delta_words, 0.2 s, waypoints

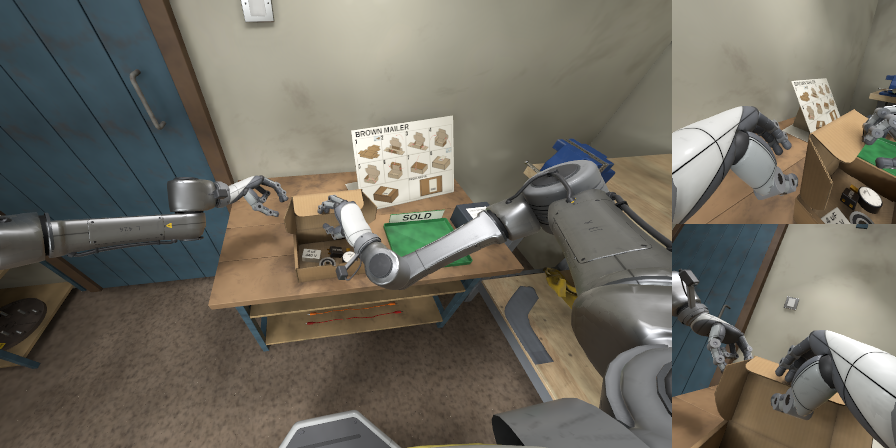R -28 472 477, -53 59 60, -11 -76 65, 26, tips 15 29 134, 26 71 135, 7 71 133, -11 43 71. L -167 485 545, 67 74 0, -25 23 -94, 38, tips 14 -23 134, 26 -77 135, 7 -77 135, -11 -44 72. Base. Head -9 46. Camera 667, 0 72 69, 100 0 0

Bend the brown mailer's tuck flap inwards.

R right 33 up 10 near 25 tipnear 6 ccw 5 open 13t499495500i500506500m500509501r500500500 L right 0 close 1t500500500r500500500 B500500500
